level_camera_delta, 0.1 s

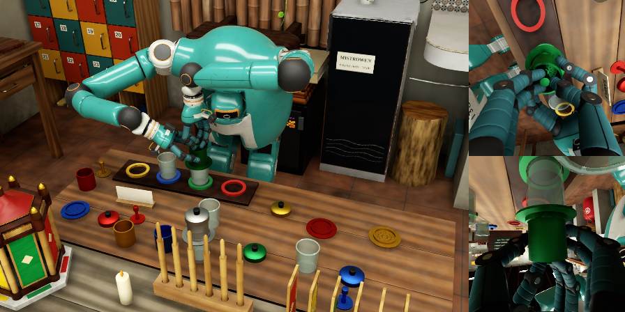R -135 837 1316, 84 54 -5, 5 0 100, 48, tips 0 -32 145, 12 33 146, -12 32 146. L -134 802 1315, -1 100 0, -67 0 -75, 3, tips 0 11 144, 12 -11 146, -12 -8 146. Base. Camera 1723, -1 54 84, 100 2 0

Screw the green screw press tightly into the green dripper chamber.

R501501500500500500486t500531489i500476493m500475493 L499500501499553501497t500481490i500518492m500514494
